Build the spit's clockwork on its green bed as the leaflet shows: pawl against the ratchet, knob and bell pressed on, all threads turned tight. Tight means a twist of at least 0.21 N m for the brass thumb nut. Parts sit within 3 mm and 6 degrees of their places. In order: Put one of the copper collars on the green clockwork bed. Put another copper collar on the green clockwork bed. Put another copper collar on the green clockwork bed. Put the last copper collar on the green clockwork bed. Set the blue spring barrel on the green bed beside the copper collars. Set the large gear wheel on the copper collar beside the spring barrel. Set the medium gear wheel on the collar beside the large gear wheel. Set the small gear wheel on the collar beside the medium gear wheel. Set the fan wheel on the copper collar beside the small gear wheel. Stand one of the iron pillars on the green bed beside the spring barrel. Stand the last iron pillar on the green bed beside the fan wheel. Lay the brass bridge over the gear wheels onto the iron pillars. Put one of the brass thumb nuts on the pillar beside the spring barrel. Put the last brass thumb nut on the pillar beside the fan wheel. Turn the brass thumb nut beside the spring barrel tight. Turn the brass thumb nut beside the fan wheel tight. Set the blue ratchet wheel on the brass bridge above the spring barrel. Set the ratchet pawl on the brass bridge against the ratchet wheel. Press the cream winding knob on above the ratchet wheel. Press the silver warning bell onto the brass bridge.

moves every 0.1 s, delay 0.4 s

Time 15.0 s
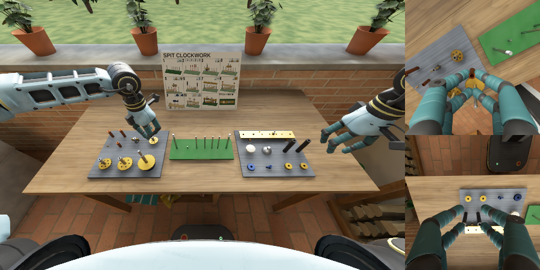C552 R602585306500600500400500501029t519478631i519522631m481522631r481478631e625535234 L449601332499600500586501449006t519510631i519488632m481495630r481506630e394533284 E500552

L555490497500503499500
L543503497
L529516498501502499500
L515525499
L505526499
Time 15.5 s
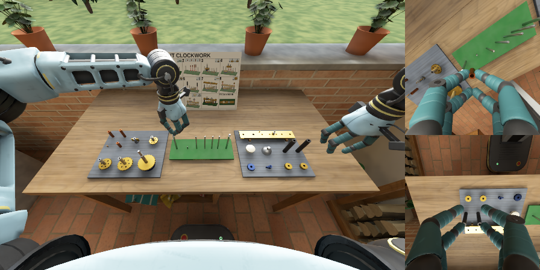C552 R602586306500600500400500501029t519478631i519522631m481522631r481478631e625535233 L478593331499600500583501444006t519510631i519488632m481495630r481506630e412528295 E500552

L501520499
L499512499
hold
hold
hold
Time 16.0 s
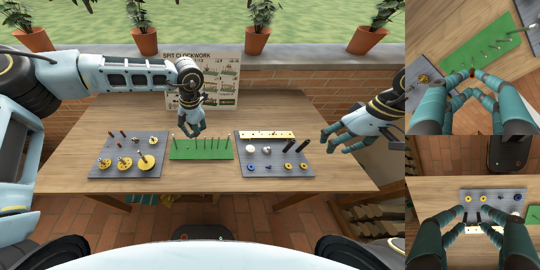C552 R601586306500600500400500501029t519478631i519522631m481522631r481478631e625535233 L491599331499600500581500442006t519510631i519488632m481495630r481506630e422531299 E500552

hold
L499500499
hold
L498500499
L498500499
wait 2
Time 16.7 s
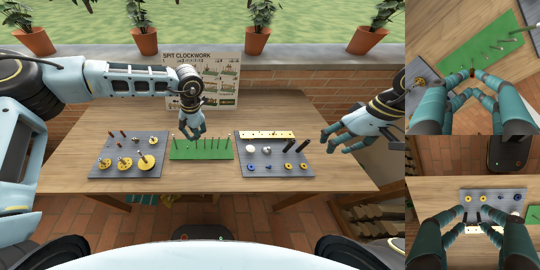C552 R601586306500600500400500501029t519478631i519522631m481522631r481478631e625535233 L491602331500600500581500442006t519510631i519488632m481495630r481506630e422532300 E500552

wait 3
L499501499
L499502499
L499505499
L499508499
L499510499
L499510499
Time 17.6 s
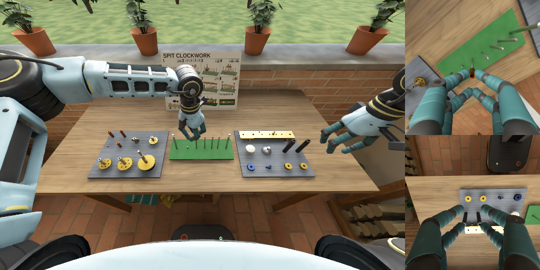C552 R601586306500600500400500501029t519478631i519522631m481522631r481478631e625535233 L491603331500600500581500442006t519510631i519488632m481495630r481506630e422532300 E500552

L499507499
L499504499
L499502499
hold
hold
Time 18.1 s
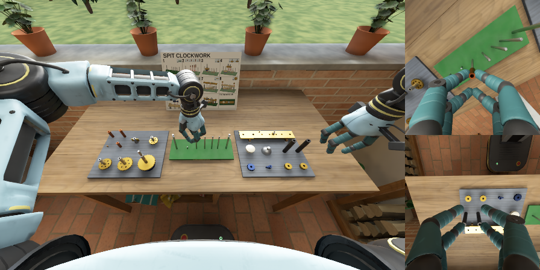C552 R601586306500600500400500501029t519478631i519522631m481522631r481478631e625535233 L491606331500600500581500442006t519510631i519488632m481495630r481506630e422534300 E500552

hold
L499507499
L499516499
L499527499
L499535499e505514504
L499539499e508516505
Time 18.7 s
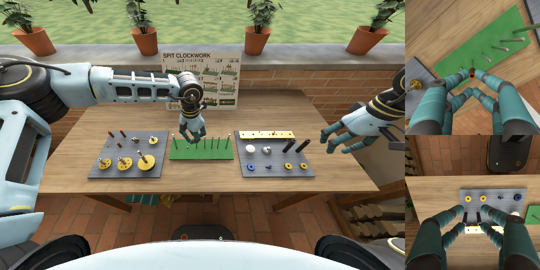C552 R601586306500600500400500501029t519478631i519522631m481522631r481478631e625535233 L491607331500600500581500442006t519510631i519488632m481495630r481506630e422534300 E500552

L499538499e509516505
L499533499
L499525499t500493497i500512495m500508496r500492496
L499516499t500498499i500504499m500503499r500497499
Lt500501500i500499500m500499500r500501500
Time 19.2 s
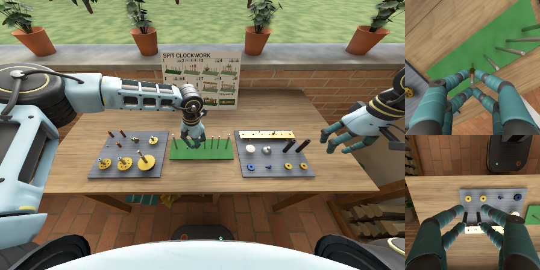C552 R601585306500600500400500501029t519478631i519522631m481522631r481478631e625535233 L491618331500600500581500442006t519510631i519488632m481495630r481506630e424539302 E500552

Lt500503500i500497500m500497500r500503500
Lt500505500i500495500m500495500r500505500
Lt500509499i500491499m500489500r500510500
Lt500506499i500494499r500510500
Li500497499
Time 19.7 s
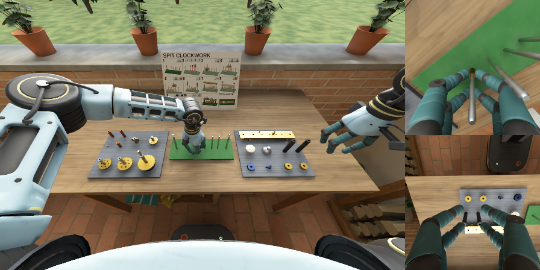C552 R601585306500600500400500501029t519478631i519522631m481522631r481478631e625535233 L491628331500600500581500442008t519511632i519487632m481494631r481507630e426543303 E500552

Lm500496500r500504500
Lt500500501i500501500
hold
L499500499
hold
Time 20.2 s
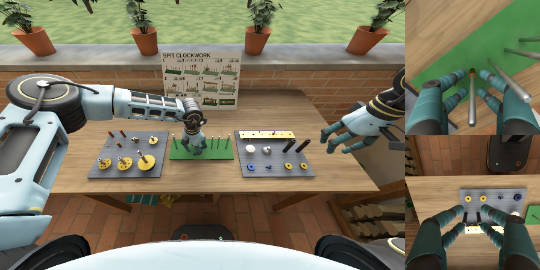C552 R601585306500600500400500501029t519478631i519522631m481522631r481478631e625535233 L491628331500600500581500442023t519520631i519480631m481483631r481517630e426543303 E500552

L499501499
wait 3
L499493499
L499485499
L499469499
L499456498
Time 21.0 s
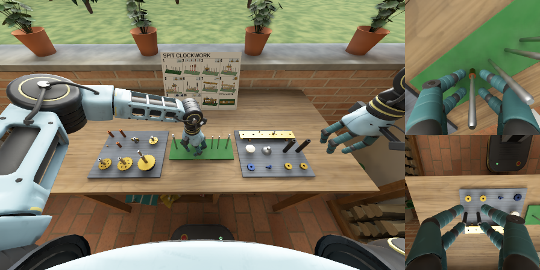C552 R601585306500600500400500501029t519478631i519522631m481522631r481478631e625535233 L491628331500600500581500442022t519520632i519481631m481481631r481519631e426543303 E500552

L499446499
L496444499
L487451499499499500500
L474461500499498500500
L458476500499497500500
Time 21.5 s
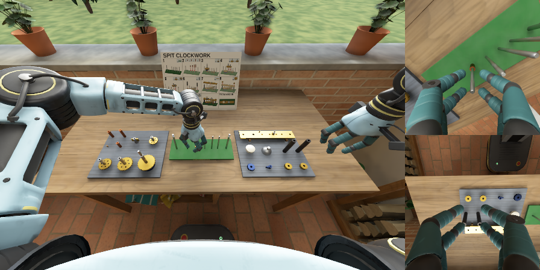C552 R601586306500600500400500501029t519478631i519522631m481522631r481478631e625535233 L491618331500600501581500442022t519520632i519481631m481481631r481519631e424540302 E500552

L444487501500496500500e459494480
L435494501500496501500e455498476
L431497501500496501500e454501472
L430498501499495501500e455505470
L430499501499495500500e458506468
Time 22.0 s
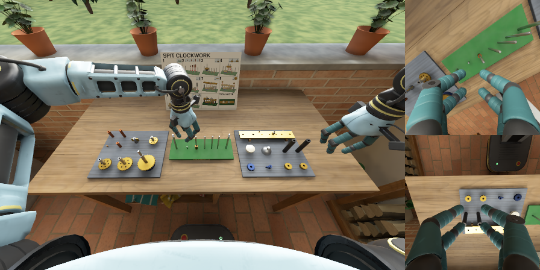C552 R601586306500600500400500501029t519478631i519522631m481522631r481478631e625535233 L484602331500600501582500443022t519520632i519481631m481481631r481519631e416532298 E500552

L429499501499495500500
L429499501500495501500
L429499501500495501500
L430499501500495501500
L429499501499495501500
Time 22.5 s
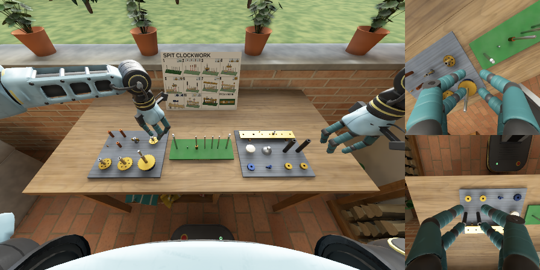C552 R602585306500600500400500501029t519478631i519522631m481522631r481478631e625535233 L454600333501600501586500449022t519520632i519481631m481481631r481519631e397532286 E500552

L430499501499495501500
L431502501499495501500
L434508501500495501500
L445526500e491510484
L458543500500497501500
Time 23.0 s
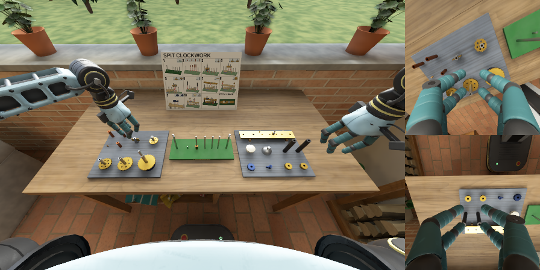C552 R602585306500600500400500501029t519478631i519522631m481522631r481478631e625535234 L426599334501600500590499455022t519520632i519481631m481481631r481519631e383537272 E500552

L475552500
L487552499
L495540499
L498526498
L499513498
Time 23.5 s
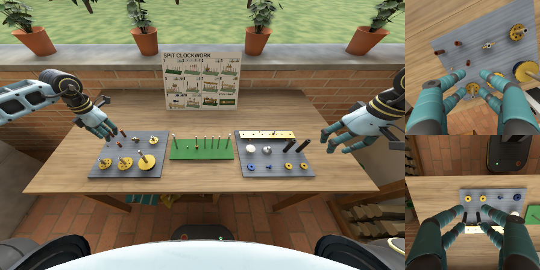C552 R602585306500600500400500501029t519478631i519522631m481522631r481478631e625535234 L405606335501600500592499460022t519520632i519481631m481481631r481519631e378542264 E500552

hold
hold
hold
hold
hold
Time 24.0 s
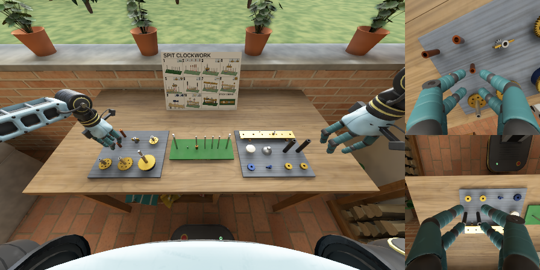C552 R602585306500600500400500501029t519478631i519522631m481522631r481478631e625535234 L401621335500600500592500461022t519520632i519481631m481481631r481519631e378546265 E500552

hold
L501499499
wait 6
L499504499
L499508499
L499513499
L500514499
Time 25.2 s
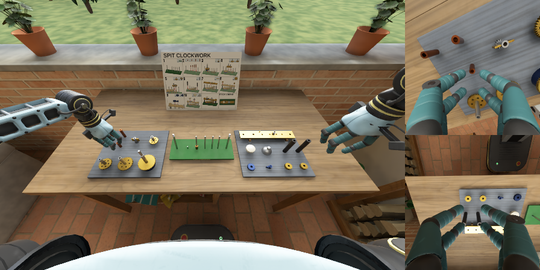C552 R602585306500600500400500501029t519478631i519522631m481522631r481478631e625535234 L402621335500600500592500461022t519520632i519481631m481481631r481519631e378546265 E500552

L500511499
L500507499
L500504499
hold
hold
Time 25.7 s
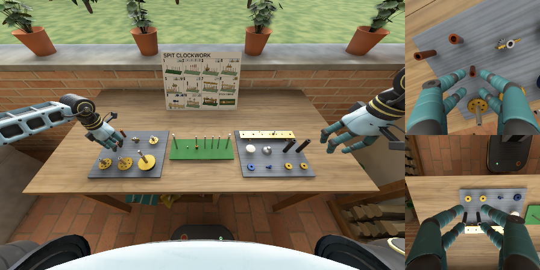C552 R602585306500600500400500501029t519478631i519522631m481522631r481478631e625535234 L401626335500600500592500461022t519520632i519481631m481481631r481519631e378546266 E500552

Lt500494500i500505500m500504501r500496501
hold
Lt500494499i500505500m500504500
Lt500494500i500505500m500506500r500495500
Lt500494500i500505500m500506500r500494500
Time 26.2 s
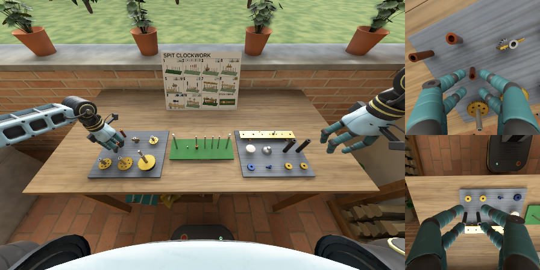C552 R602585306500600500400500501029t519478631i519522631m481522631r481478631e625535234 L401627335500600500592500461022t519519632i519481631m481481631r481519631e378547266 E500552

Lt500495500i500505500r500494500
Lt500500499i500500499m500506500r500494500
Lm500506500r500494500
Lt500498499i500503499m500504500r500496500
Lt500494498i500509497m500504497r500495497
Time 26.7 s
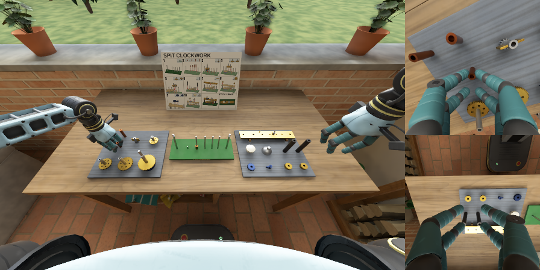C552 R602585306500600500400500501029t519478631i519522631m481522631r481478631e625535234 L401627335500600500592500461008t519511632i519487632m481488631r481513631e378547266 E500552

Lt500491497i500513496m500508495r500491495
Lt500489496i500516494m500511493r500488493
hold
Lr500490495
Lm500510495
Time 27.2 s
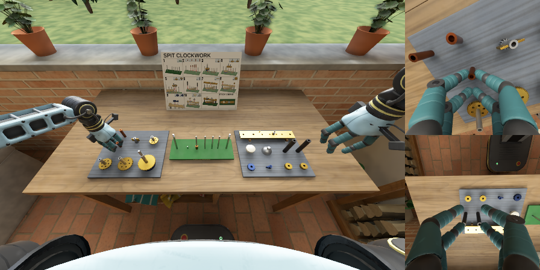C552 R602585306500600500400500501029t519478631i519522631m481522631r481478631e625535234 L401627335500600500592500461007t519510631i519487631m481493631r481506631e378547266 E500552

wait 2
L500493499
L501485499
L507470499
L515458499500501500500
L527450499500502500500e502485501
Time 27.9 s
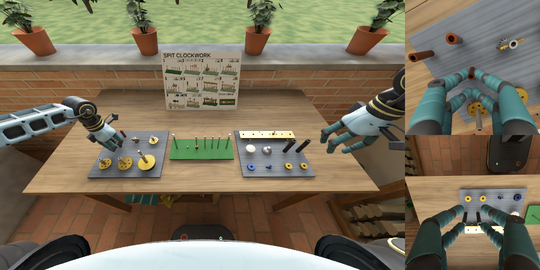C552 R602585306500600500400500501029t519478631i519522631m481522631r481478631e625535234 L401627335500600500592500461006t519509631i519487632m481494630r481505630e378547266 E500552

L538450498e505481506
L549456497500503500500
L557465497
L562474497499503500500
L564481497499503500500
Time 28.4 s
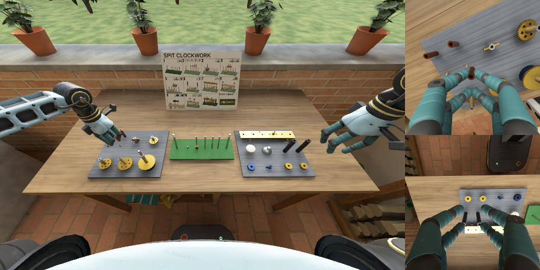C552 R602585306500600500400500501029t519478631i519522631m481522631r481478631e625535234 L407613335500600500592500460006t519509631i519487632m481494630r481505630e378544265 E500552

L565485496500504500500
L566487496500503499500e527485531
L566488496500503499500e532483532
L566488496500503499500
L566488497500504499500
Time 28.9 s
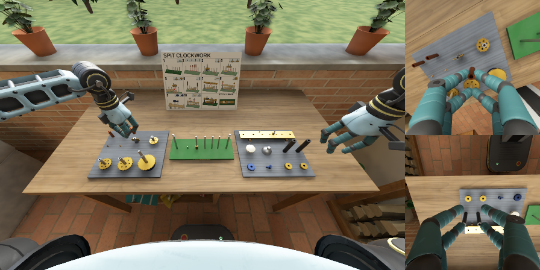C552 R602585306500600500400500501029t519478631i519522631m481522631r481478631e625535234 L428601334500600500590501457006t519509631i519487632m481494630r481505630e383537272 E500552

L566488497500504499500
L566488496500503499500
L566488496500503499500
L566488496500503499500e550491524
L565488497500503499500e553491521
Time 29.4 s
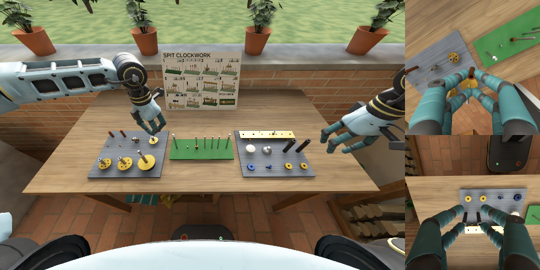C552 R602585306500600500400500501029t519478631i519522631m481522631r481478631e625535234 L458595333499600500588501452006t519509631i519487632m481494630r481505630e396531285 E500552

L562491497500503499500e551493517
L557495497501503499500
L544507497
L530519498501502499500
L516526499
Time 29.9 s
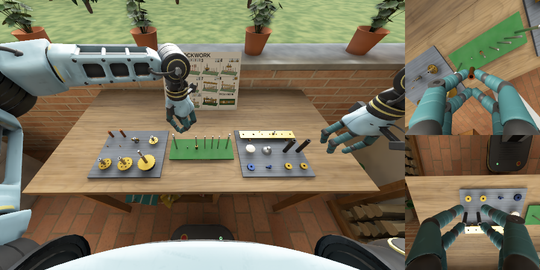C552 R602585306500600500400500501029t519478631i519522631m481522631r481478631e625535233 L485590331499600500586501448006t519509631i519487632m481494630r481505630e415527296 E500552

L506526499
L501520499
L499513499
hold
L499502499500500499500
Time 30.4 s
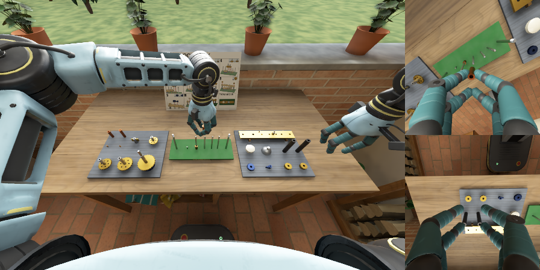C552 R601586306500600500400500501029t519478631i519522631m481522631r481478631e625535234 L499595331499600500584501446006t519509631i519487632m481494630r481505630e430528300 E500552

hold
hold
hold
hold
hold
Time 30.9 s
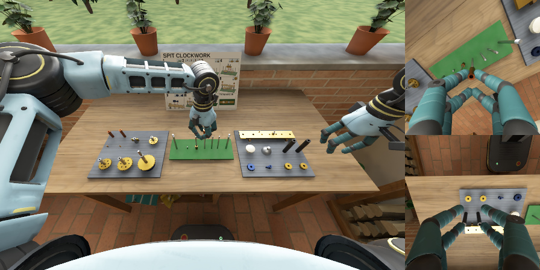C552 R601586306500600500400500501029t519478631i519522631m481522631r481478631e625535233 L500600331500600500584500446006t519509631i519487632m481494630r481505630e431531301 E500552

L498499499
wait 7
L499500498
L500501498
L500503499
L500506499
L499508499
L499509499
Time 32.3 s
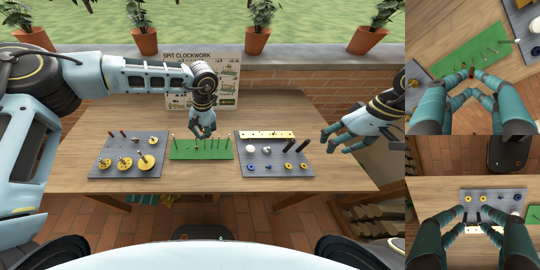C552 R601586306500600500400500501029t519478631i519522631m481522631r481478631e625535233 L500600331500600500584500446006t519509631i519487632m481494630r481505630e430531301 E500552

L499509499
L499507499t500492497i500516493
hold
L499502499
hold
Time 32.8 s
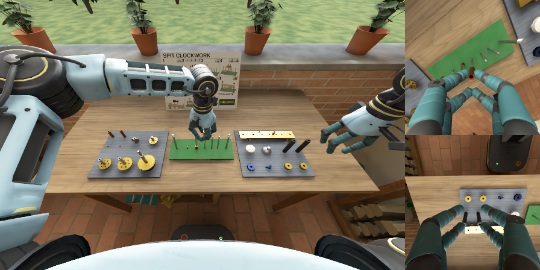C552 R601586306500600500400500501029t519478631i519522631m481522631r481478631e625535233 L500603330500600500584500446006t519509631i519487632m481494630r481505630e431532301 E500552

hold
hold
L499507499
L499516499
L499528499
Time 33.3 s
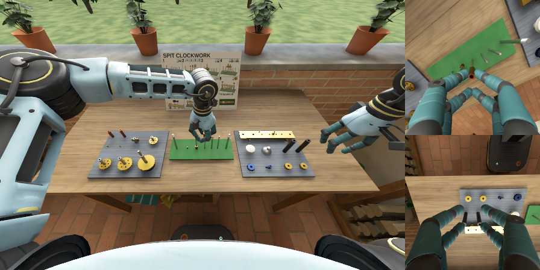C552 R601586306500600500400500501029t519478631i519522631m481522631r481478631e625535233 L500605330500600500584500446006t519510631i519488632m481494630r481505630e431533302 E500552

L499536499
L499539499
L499538499e508517504
L499532499e508513503
L499525499t500493497i500512495m500508496r500493496
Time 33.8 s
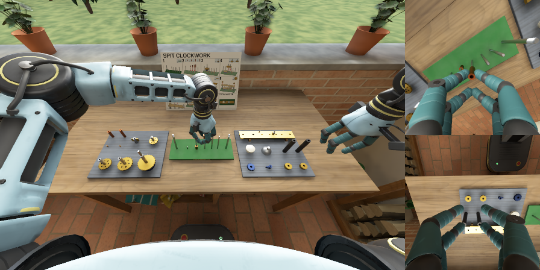C552 R601586306500600500400500501029t519478631i519522631m481522631r481478631e625535234 L500609331500600500584500446006t519510631i519488631m481494630r481505630e431535302 E500552

L499516498t500498499i500504499m500503499r500497499
Lt500501500i500499500m500499500r500501500
L499503499t500503500i500497500m500497500r500503500
L499501499t500505500i500495500m500495500r500505500
L499501499t500509499i500491499m500490500r500511500
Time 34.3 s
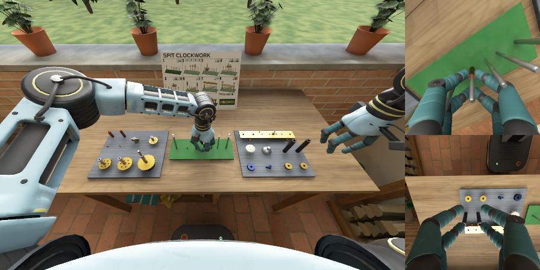C552 R601585306500600500400500501029t519478631i519522631m481522631r481478631e625535233 L500623331500600500584500446006t519510631i519488631m481494630r481505630e434541304 E500552

Lt500507500i500495500m500491501
Lt500503500m500493501r500508501
Li500501500
hold
Lm500498500
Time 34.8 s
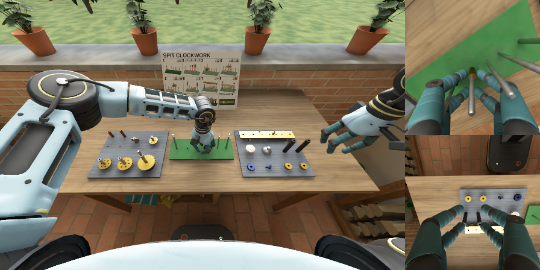C552 R601585306500600500400500501029t519478631i519522631m481522631r481478631e625535233 L500626331500600500584500446017t519516631i519483632m481489630r481511630e434542304 E500552

hold
Lm500499500
L499496499
L499490499
L499478499
L499463499
L497450499500499500500
L492443500500498500500
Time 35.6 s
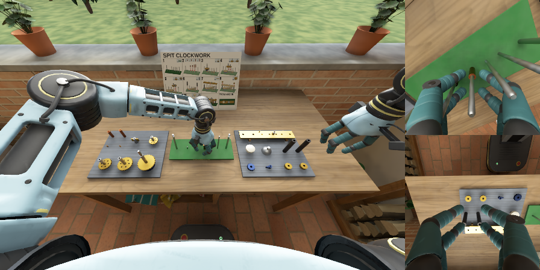C552 R601585306500600500400500501029t519478631i519522631m481522631r481478631e625535233 L500626331500600500584500446022t519519631i519481631m481481631r481519631e434542304 E500552

L482444501500496500500
L468448504500492500500
L454460506499489500500
L443475507499486500500
L437491508499485501500e457495482
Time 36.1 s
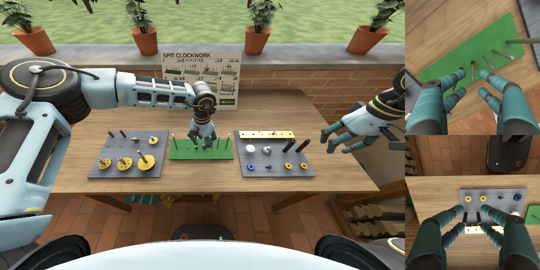C552 R601585306500600500400500501029t519478631i519522631m481522631r481478631e625535233 L500614331500600500584500446022t519519631i519481631m481481631r481519631e431535302 E500552

L434503509499484501500e458500481
L434510509500484501500
L434513509500484501500
L434515509500484501500
L434515509500484501500
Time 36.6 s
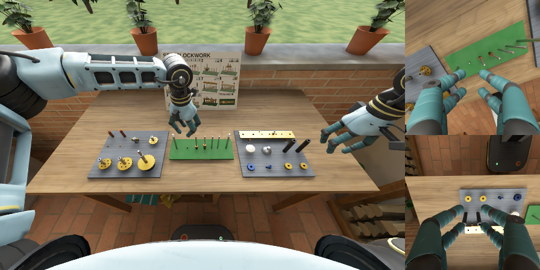C552 R601585306500600500400500501029t519478631i519522631m481522631r481478631e625535234 L482597334501600501591499460022t519519631i519481631m481481631r481519631e415529296 E500552

L434515509500484500500
L434514509500484500500e473510479
L434514509500484501500
L435514509500484501500
L435514509500484501500
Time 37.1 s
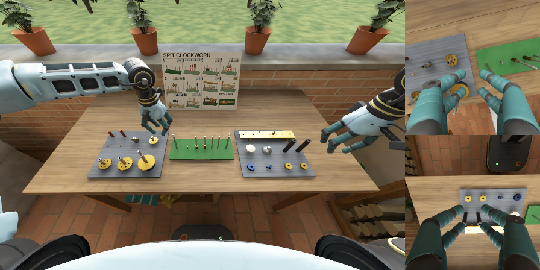C552 R602585306500600500400500501029t519478631i519522631m481522631r481478631e625535233 L455601338500600500598500482022t519519631i519481631m481481631r481519631e399532288 E500552

L435514510500484501500
L435515510500484501500
L435515510500484501500
L436514510500484501500e495506494
L437514510501484501500
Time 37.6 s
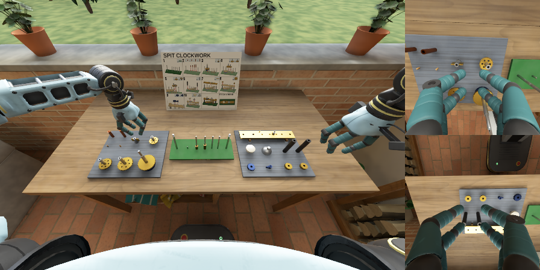C552 R602585306500600500400500501029t519478631i519522631m481522631r481478631e625535234 L431607342501600500600499502022t519519631i519481631m481481631r481519631e388537279 E500552

L445512509501486501500
L456512507501489501500
L470511505501493501500
L484509503
L494506501
